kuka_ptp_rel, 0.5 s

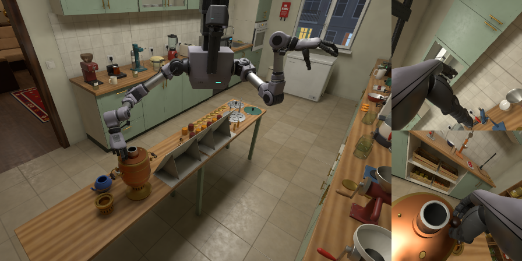R joints 7 57 93 70 -63 -21, 498 -531 331, 1 0 -100, 93 37 1, 29, tips 15 25 124, 22 69 125, 5 70 125, -12 42 57, -28 40 51. L joints 72 17 118 137 110 164, 511 433 867, 27 67 -69, -50 -51 -69, 96, tips 15 12 123, 26 -105 124, 5 -106 125, -16 -106 122, -40 -102 103. Torso joints 609. Base. Camera 1431 -247 1117, -83 10 -55, 10 99 4

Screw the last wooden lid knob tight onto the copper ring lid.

R: PTP_REL {A1 0.09, A2 3.07, A3 2.17, A4 2.34, A5 -0.66, A6 1.84}
R: GRIP(31.5)
R: SET_thumb({thumb_x -0.1, thumb_y -1.3, thumb_z 0.0})
R: SET_index({index_x 0.3, index_y 1.5, index_z 0.0})
R: SET_ring({ring_x 0.2, ring_y -0.4, ring_z 7.2})
R: SET_little({little_x 0.5, little_y -0.9, little_z 6.4})
